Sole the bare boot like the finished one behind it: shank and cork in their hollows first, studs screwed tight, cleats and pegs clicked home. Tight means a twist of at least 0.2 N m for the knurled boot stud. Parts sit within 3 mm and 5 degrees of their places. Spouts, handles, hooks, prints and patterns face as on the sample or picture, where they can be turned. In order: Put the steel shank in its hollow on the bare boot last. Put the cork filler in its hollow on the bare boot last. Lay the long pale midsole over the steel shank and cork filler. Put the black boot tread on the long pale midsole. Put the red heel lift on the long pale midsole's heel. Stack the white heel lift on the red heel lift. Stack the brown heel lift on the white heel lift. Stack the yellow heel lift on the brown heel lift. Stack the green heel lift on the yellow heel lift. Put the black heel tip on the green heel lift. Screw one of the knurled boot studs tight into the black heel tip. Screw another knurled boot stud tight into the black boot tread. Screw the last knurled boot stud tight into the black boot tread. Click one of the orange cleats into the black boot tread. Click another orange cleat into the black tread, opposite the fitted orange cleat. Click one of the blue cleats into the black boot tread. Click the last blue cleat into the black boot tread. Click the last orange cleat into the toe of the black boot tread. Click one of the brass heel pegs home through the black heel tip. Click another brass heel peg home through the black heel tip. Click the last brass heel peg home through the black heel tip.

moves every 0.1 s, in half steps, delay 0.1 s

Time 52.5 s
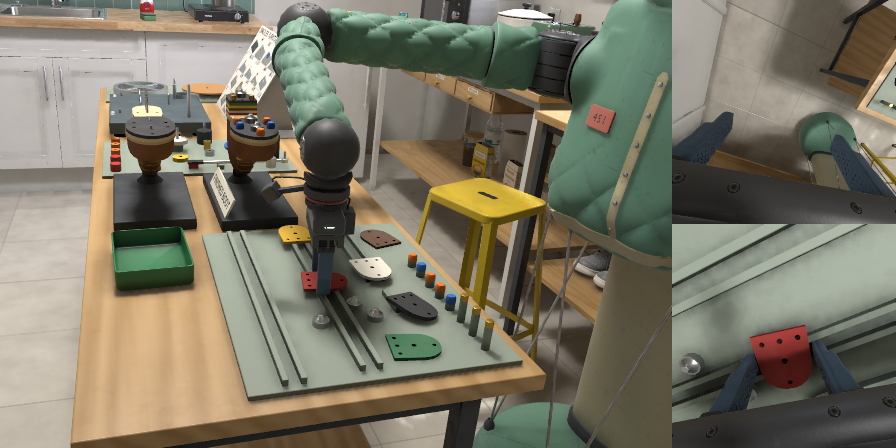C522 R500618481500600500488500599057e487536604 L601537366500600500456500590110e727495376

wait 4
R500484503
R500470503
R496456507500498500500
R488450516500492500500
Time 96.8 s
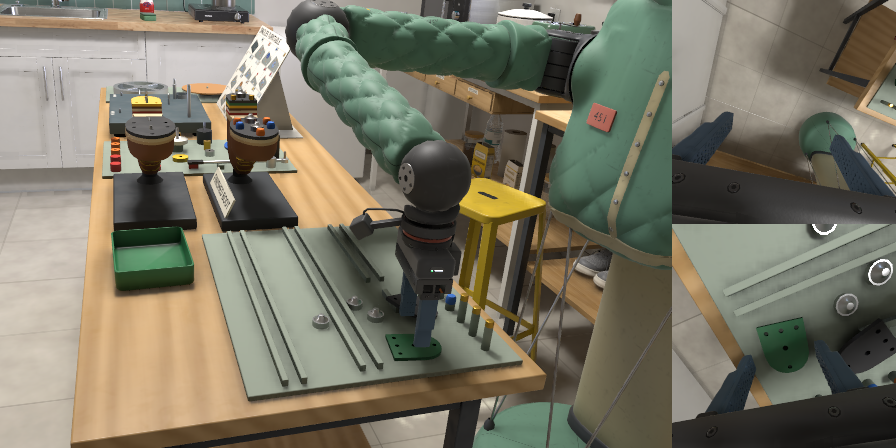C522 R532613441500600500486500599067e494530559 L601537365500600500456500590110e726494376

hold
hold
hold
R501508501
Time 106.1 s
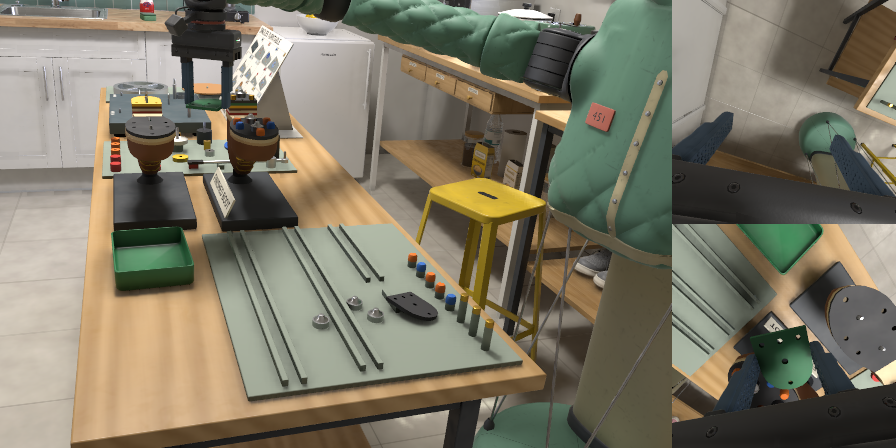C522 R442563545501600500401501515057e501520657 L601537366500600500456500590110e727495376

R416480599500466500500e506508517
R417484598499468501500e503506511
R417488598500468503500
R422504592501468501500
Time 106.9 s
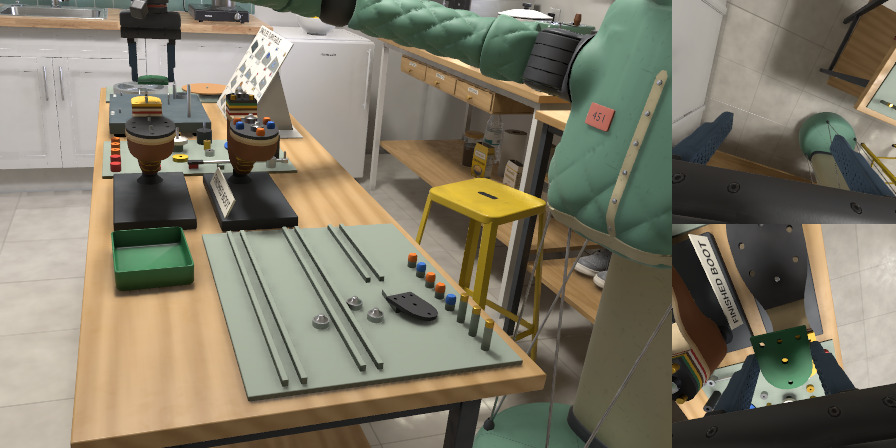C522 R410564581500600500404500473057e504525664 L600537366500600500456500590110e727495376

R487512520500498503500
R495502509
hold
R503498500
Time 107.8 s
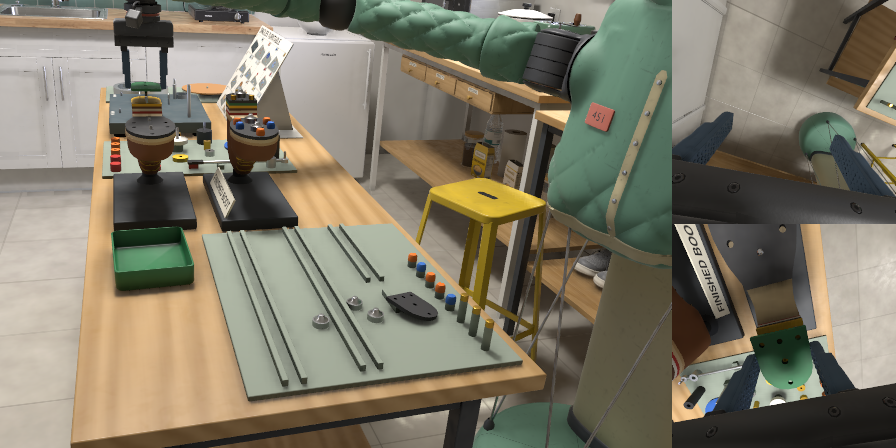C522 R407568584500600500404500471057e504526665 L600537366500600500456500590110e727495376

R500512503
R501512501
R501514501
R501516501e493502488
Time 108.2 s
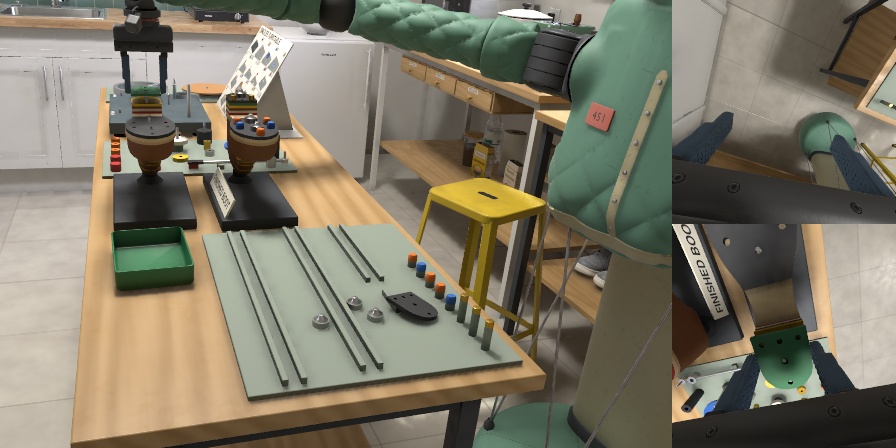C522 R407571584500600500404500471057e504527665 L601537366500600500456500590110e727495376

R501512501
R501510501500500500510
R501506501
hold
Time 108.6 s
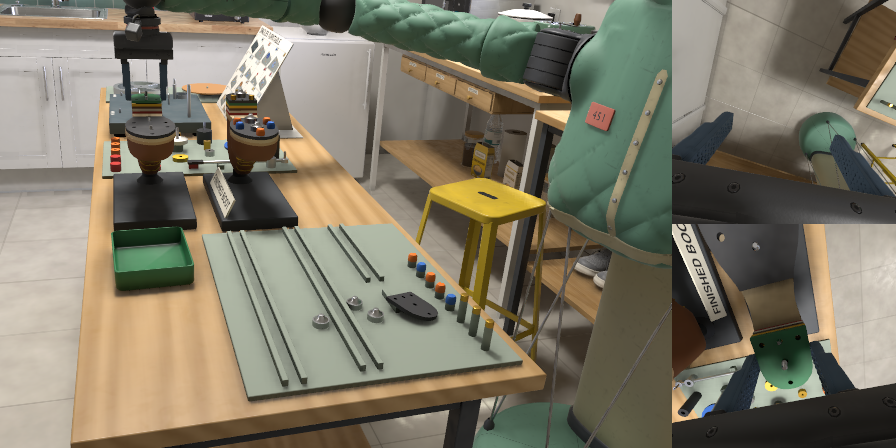C522 R407574584501600500404501471057e504527665 L600537366500600500456500590110e727495376

hold
hold
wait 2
R501484501
R503468500500500500514
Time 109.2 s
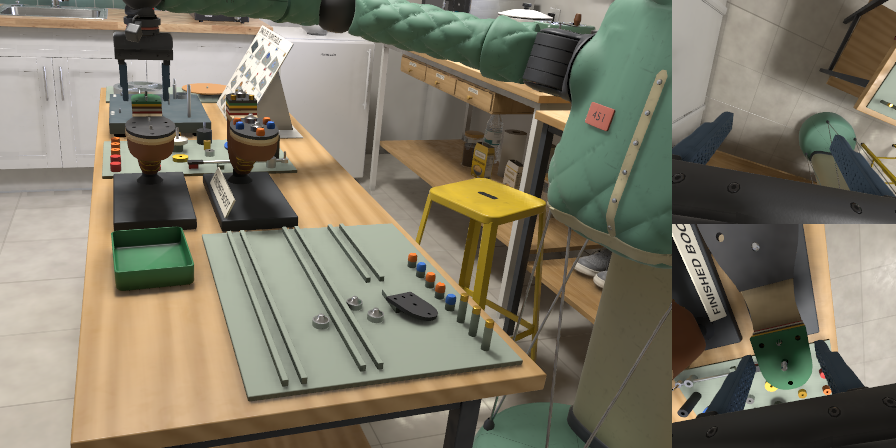C522 R407573584501600500404500471067e504527665 L600537366500600500456500590110e727495376

R510444495499504501500
R522430485499510501500
R550436459497518500500
R578458434497522500500e500486494
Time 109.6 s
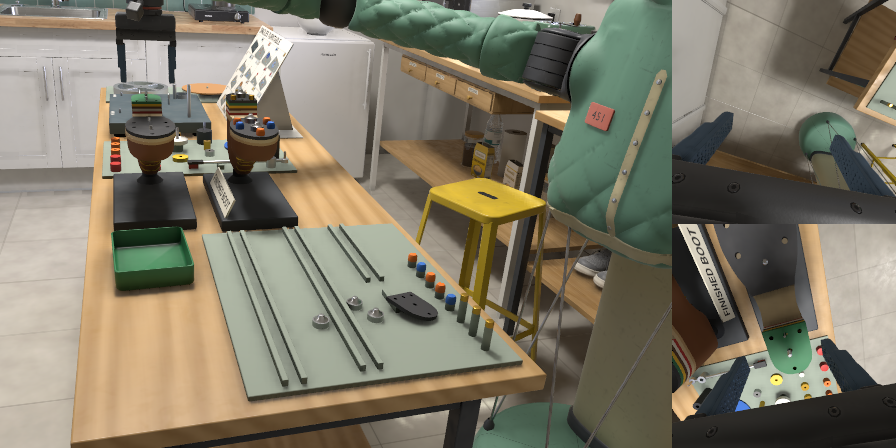C522 R411561580500600498402499478081e505524665 L601537366500600500456500590110e727495376

R595482419497524500500e498490493
R599494415496524502500e497492492
R598504416496522502500
R601508416494522500500
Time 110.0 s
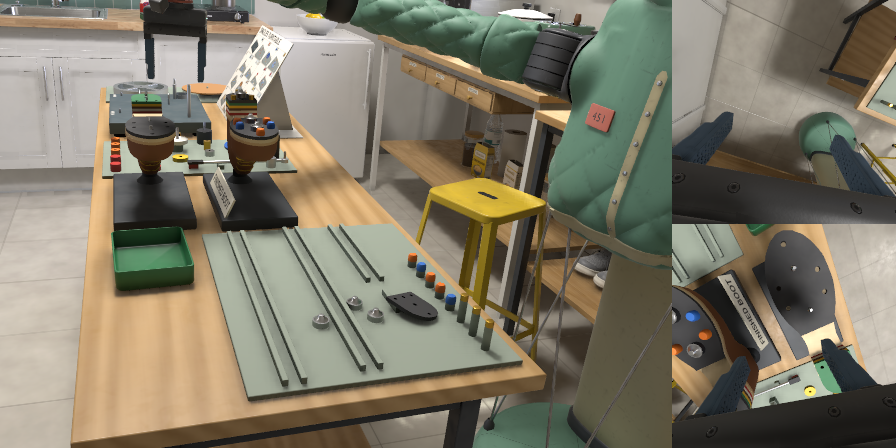C522 R429559565498600497400498493081e506522666 L601537366500600500456500590110e727495376

R602512415496522499500
R599512415497522500500e483496468
R600512413496522502500e483492465
R600510413496524502500e482492461
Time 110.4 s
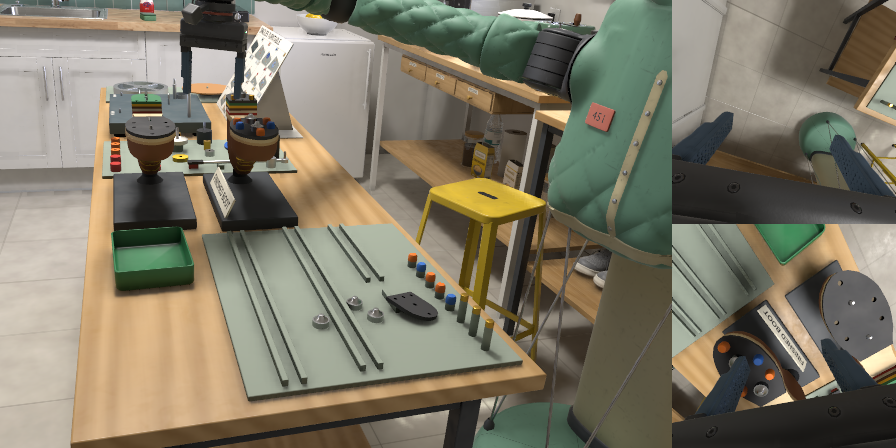C522 R451562544496600495401497511081e504521663 L600537366500600500456500590110e727495376

R601514416494524500500e479496453
R601516416496522499500e476494444
R595522419497522500500e474498440
R596530418496524502500e474496434
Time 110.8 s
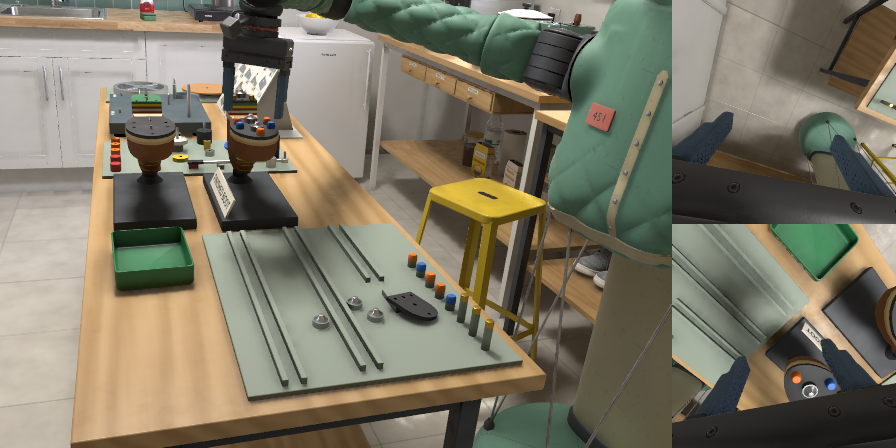C522 R470565528495600493403497526081e501519657 L601537365500600500456500590110e727495376

R592540422496524502500
R588548426497522503500
R588556426497522503500
R588560426497522503500e473510412
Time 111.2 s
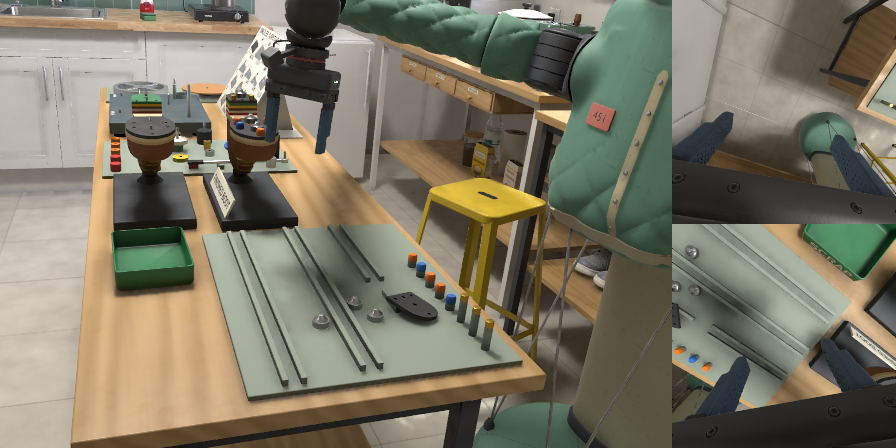C522 R489575511491599493409495542081e496519643 L601537366500600500456500590110e727494376

R584560428497522503500e474512410
R585560429497522503500e477514402
R587562428496522502500e480518396
R587562428497522503500
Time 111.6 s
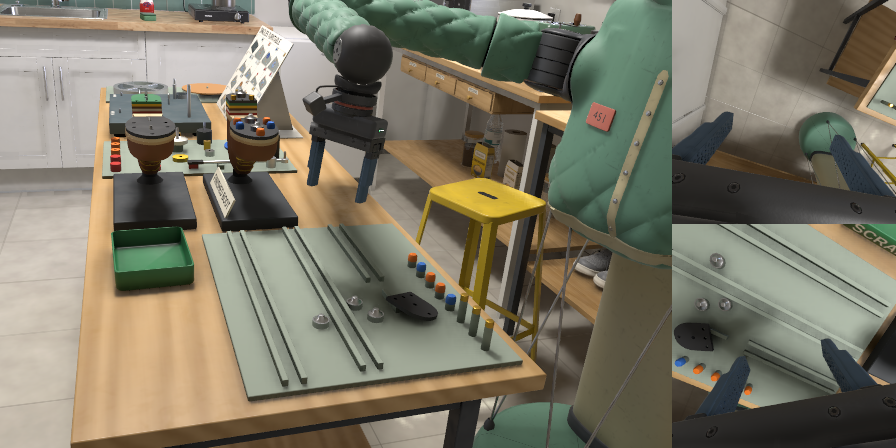C522 R506588495488599493417494556081e491521625 L601537365500600500456500590110e726494376

R587562428497524503500
R585560429497522503500
R583558432496520502500e496532384
R576554437497518503500e502528387
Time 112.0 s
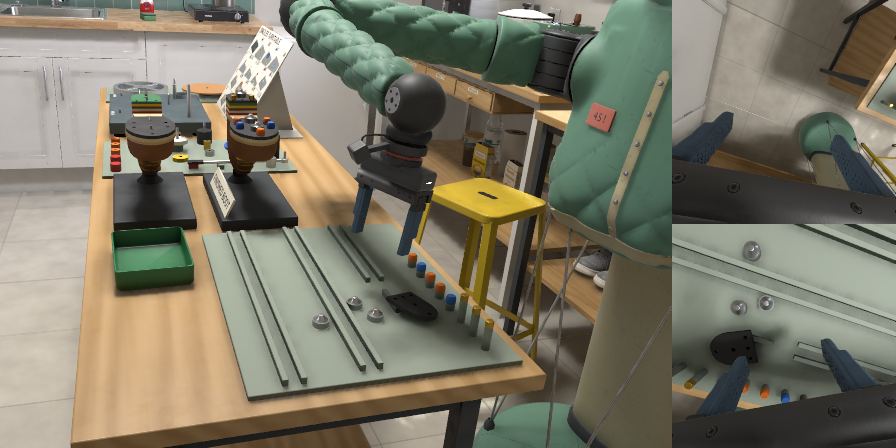C522 R526603477484599494429493570081e488527596 L601537365500600500456500590110e726494376

R561544450499514501500e504530408
R551534460499508501500e506528423
R535522475e505520447
R521512487
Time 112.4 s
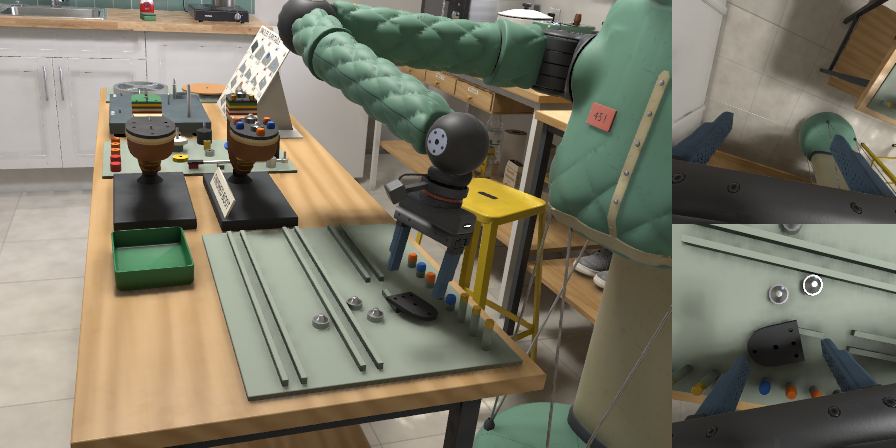C522 R536611469483598495434493575081e489530583 L601537365500600500456500590110e726494376

R510504495499500499500
hold
hold
hold
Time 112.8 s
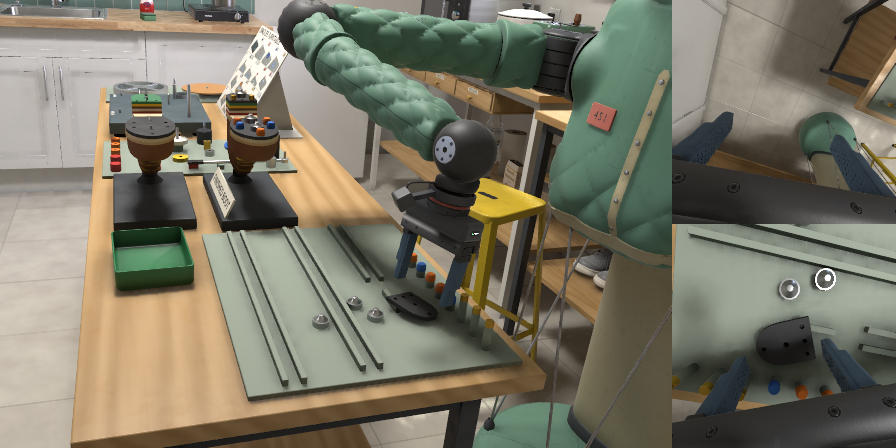C522 R538612467483598494434493575081e489531579 L601537366500600500456500590110e726494376

R499506501
R496518502501500501500
R494524500
R494524500
R496520502
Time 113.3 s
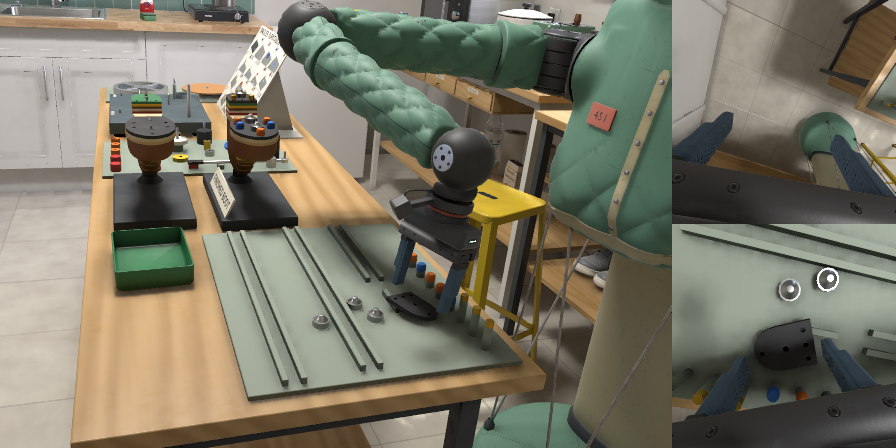C522 R537616467483598495434492575081e489534579 L601537365500600500456500590110e726494376

R499514501
R500506500
hold
hold
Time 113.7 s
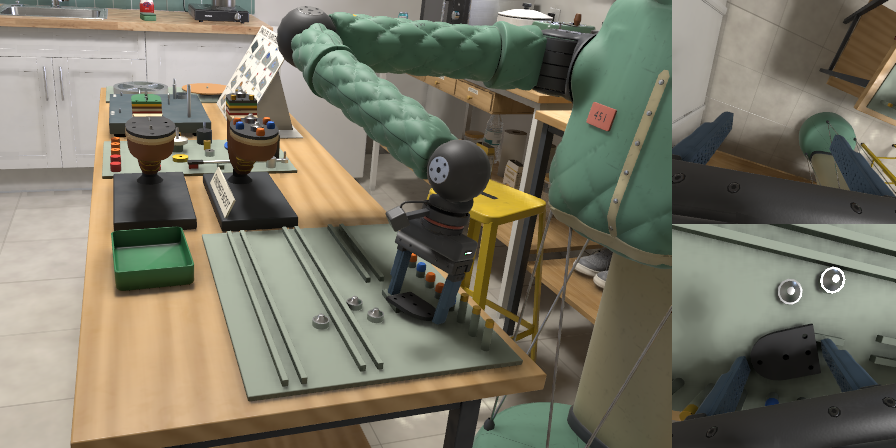C522 R536619466483598495434492575081e489536578 L601537366500600500456500590110e726494376

R502496504500500500483
hold
R500498503
hold
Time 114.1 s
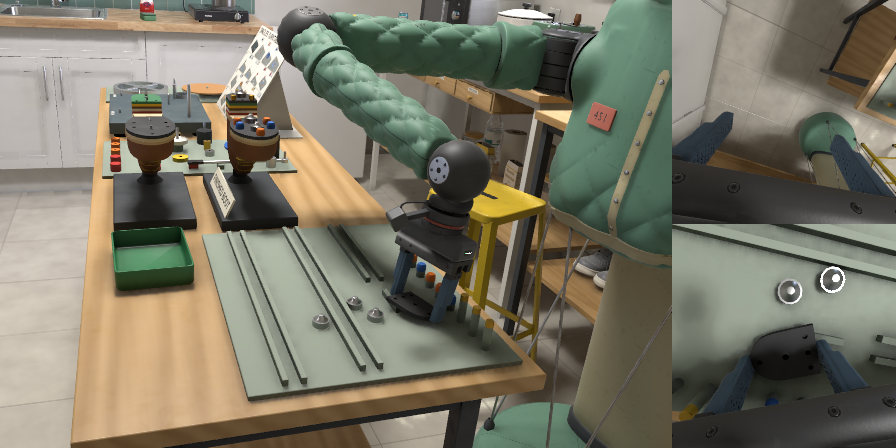C522 R536619467483598495434492575071e489536578 L601537366500600500456500590110e726494376

hold
R501498501500500500493
R501498501500500500504
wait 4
R500486503
R500472503
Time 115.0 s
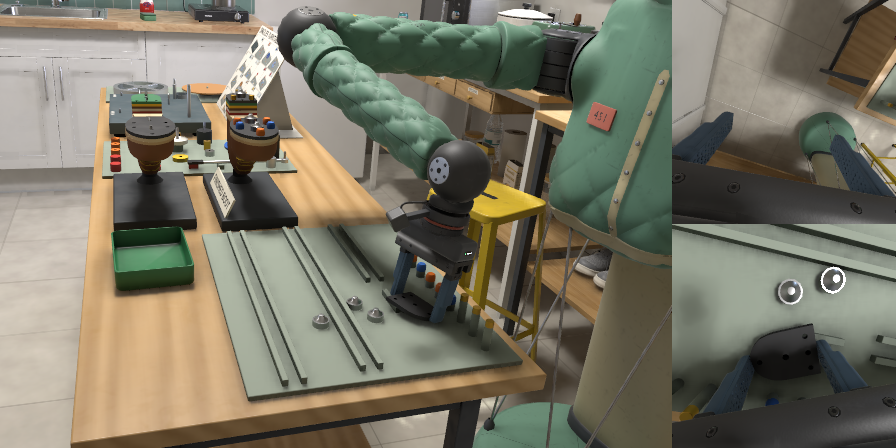C522 R536618467483598495434492575071e489535578 L601537365500600500456500590110e726494376

R499456504500498500500
R493448510500492500500e500470511
R473442526500480500500
R452440545501466499500
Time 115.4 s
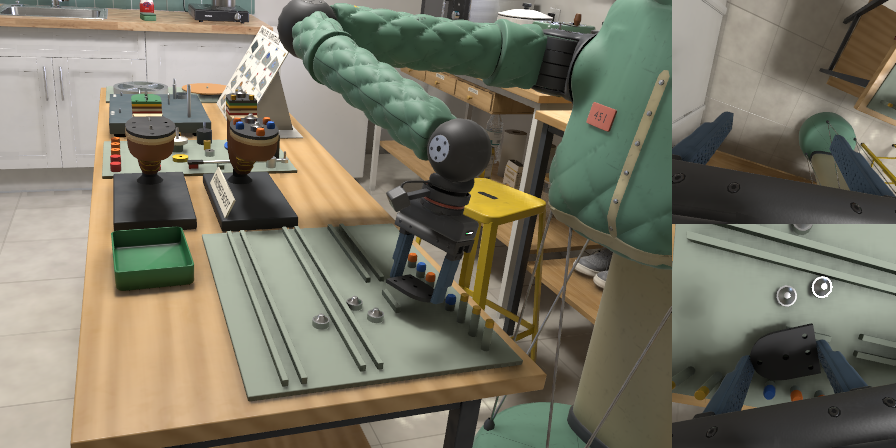C522 R535610468483598494431492572071e489531580 L601537365500600500456500590110e726494376

R434440562503456497500
R425440572503450497500
R418438576503448497500
R420442576504448498500e508480606
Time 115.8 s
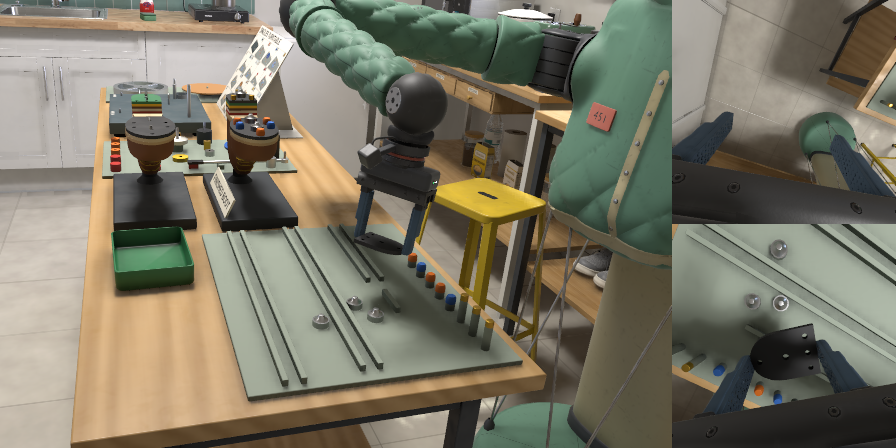C522 R521598481487599491411493546071e488525601 L600537366500600500456500590110e726494376

R418440576504446498500
R418438576503446500500
R418440576503448500500
R419442578504448498500
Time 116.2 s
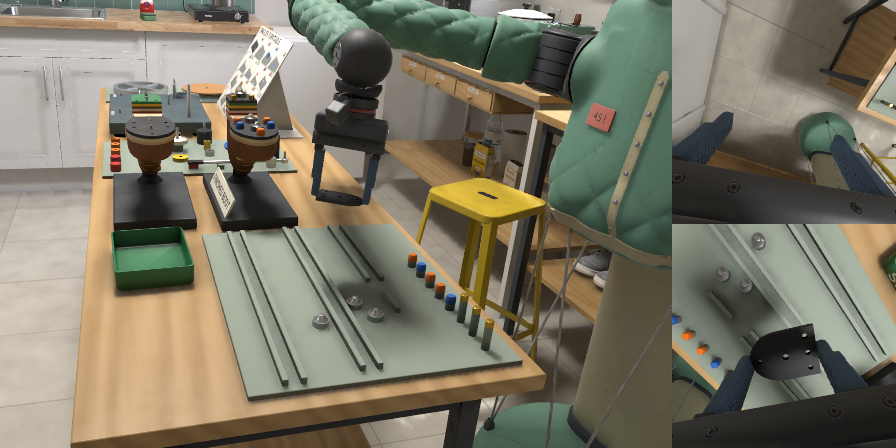C522 R504586496492599489401493509071e491522625 L601537365500600500456500590110e727494376

R418440579504446498500e519496573
R419442578504446498500e519494564
R416442578504446498500e519496559
R418446579504448498500e517500549
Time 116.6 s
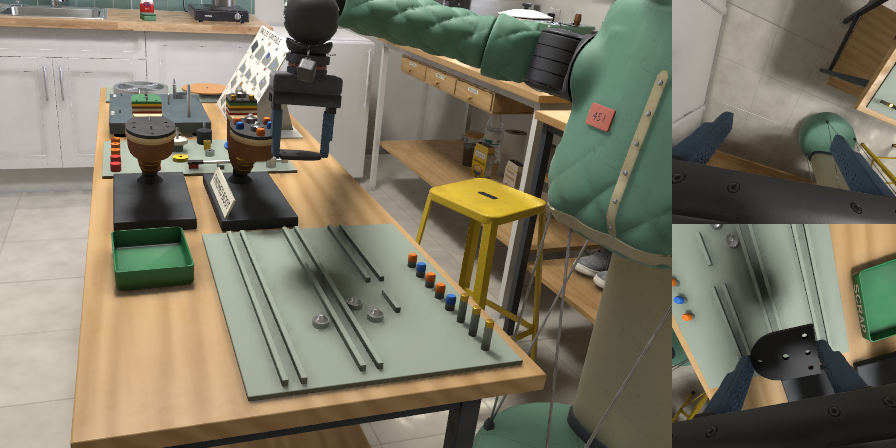C522 R487574512498599490404495471071e496521643 L601537366500600500456500590110e727494376

R415454582503446500500e517506549
R414462583504446501500e514510541
R409470585504446501500e512510534
R408476586503446503500e511508527
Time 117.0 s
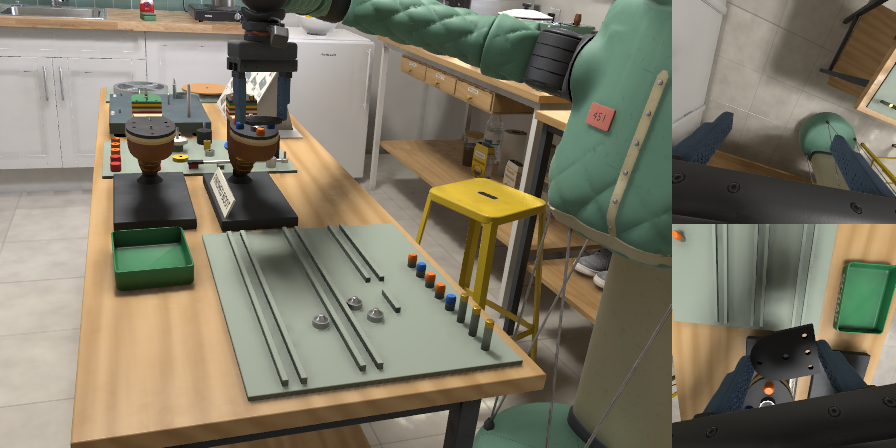C522 R466565532502600492426496433071e501521657 L601537366500600500456500590110e727495376

R409482585503448503500e511510527
R407484588504446504500e509510522
R407484588503446503500e505508513
R407484588503446503500e503506508
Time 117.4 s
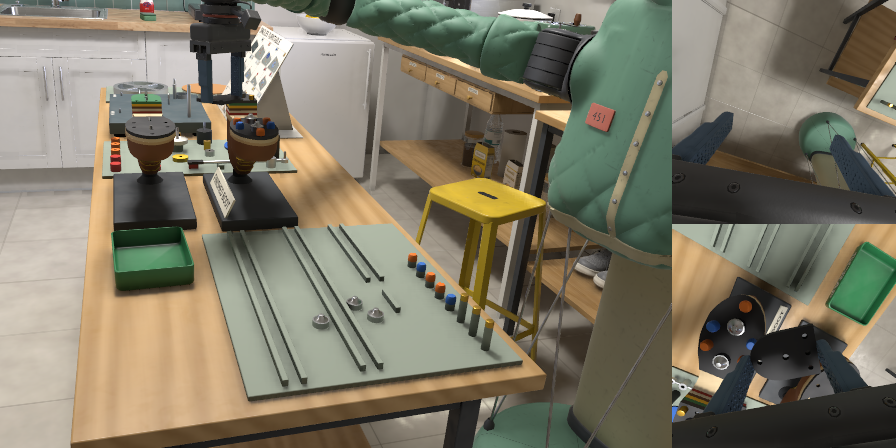C522 R446561549503600495456497410071e504523663 L601537366500600500456500590110e727495376

R408486586504448504500e502506504
R408488586504448504500e499504499
R408490586504446504500e496504493
R409496585502448504500e496506493
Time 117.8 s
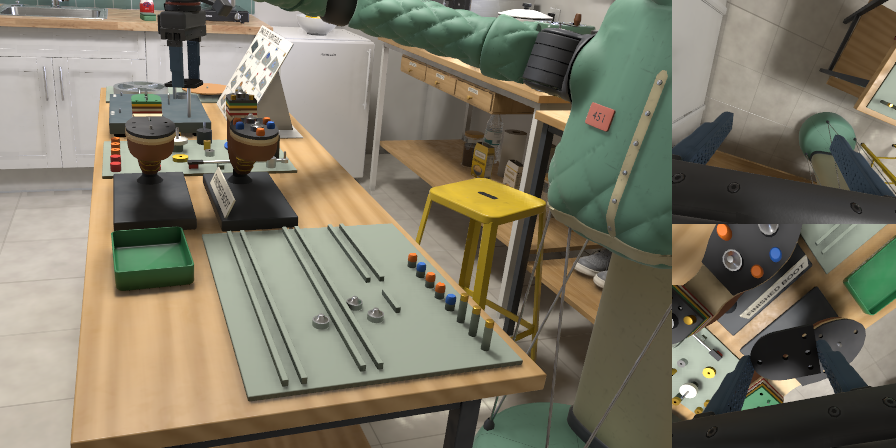C522 R429559565503600498488498401071e505524665 L601537366500600500456500590110e727495376

R415510579502450504500e494512492
R422524572502454504500e493510488
R440532556502466504500e490512485
R456530541502480504500
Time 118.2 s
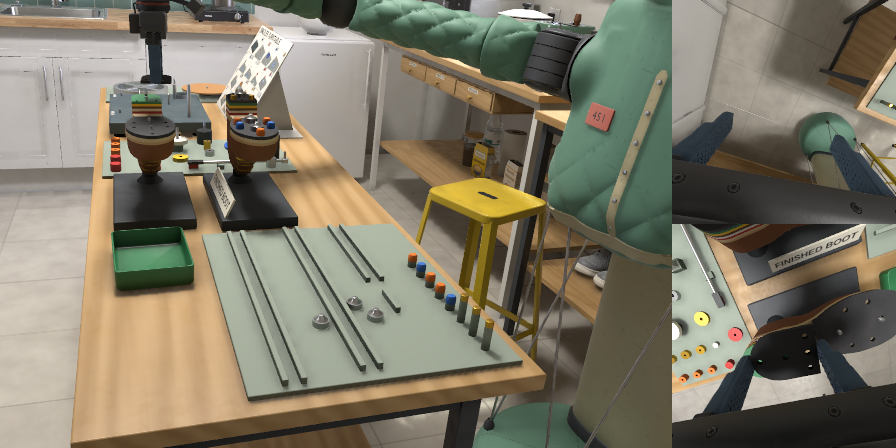C522 R411564582501600500524499403071e505526666 L600537366500600500456500590110e727495376

R471520528500490503500
R484512518
hold
hold
